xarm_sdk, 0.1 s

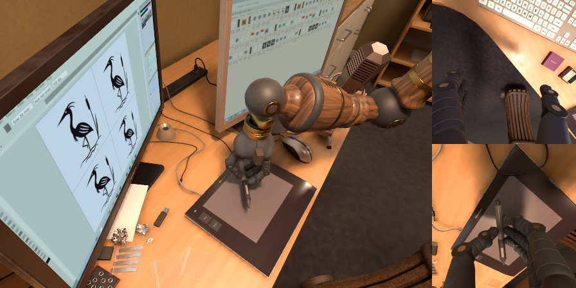R 421 -323 64, 0 0 -100, -100 9 0, 6, tips 0 -19 144, 23 5 146, 0 6 146, -23 6 146. L 699 237 189, 0 0 -100, 0 -100 0, 126, tips 0 76 145, 23 -74 147, 0 -74 147, -23 -74 147. Camera 607 66 582, -17 -68 -71, -98 18 7
right.set_servo_cartesian([420.9, -322.7, 63.6, 179.8, 0.0, -95.3])
right.set_gripper_position(43)
right.move_thumb(0.0, -18.6, 143.9)
right.move_index(23.0, 5.1, 146.1)
right.move_middle(0.0, 5.5, 145.7)
right.move_ring(-23.0, 6.2, 146.2)
left.set_servo_cartesian([699.4, 237.3, 189.2, 180.0, 0.1, 0.1])
left.set_gripper_position(850)
left.move_thumb(0.0, 75.8, 144.9)
left.move_index(23.0, -74.1, 146.5)
left.move_middle(0.0, -74.1, 146.5)
left.move_ring(-23.0, -74.1, 146.5)

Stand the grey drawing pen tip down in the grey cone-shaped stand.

right.set_servo_cartesian([420.9, -322.0, 63.5, 179.9, 0.1, -95.3])
right.set_gripper_position(0)
right.move_thumb(0.0, -12.3, 141.9)
right.move_index(23.0, 2.0, 144.6)
right.move_middle(0.0, 2.7, 144.6)
right.move_ring(-23.0, 3.2, 144.5)
left.set_servo_cartesian([698.3, 238.3, 189.3, 180.0, 0.0, 0.1])
